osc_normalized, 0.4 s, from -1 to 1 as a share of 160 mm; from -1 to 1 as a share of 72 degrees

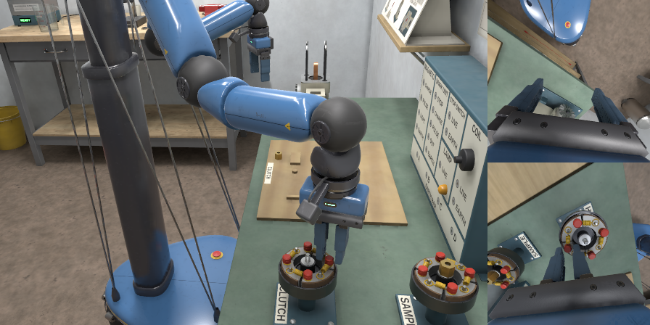R 472 -562 124, 0 0 -100, -97 25 0, 20. L 259 284 154, 0 0 -100, -44 90 0, 94. Base. Camera 438 -1113 593, -15 86 -48, 99 15 -5

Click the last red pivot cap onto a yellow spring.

[0.002, -0.004, 0.033, 0.000, 0.000, 0.000, 0.59, 0.000, 0.000, 0.000, 0.000, 0.000, 0.000, -1.00, 0.000, 0.000, 0.000]
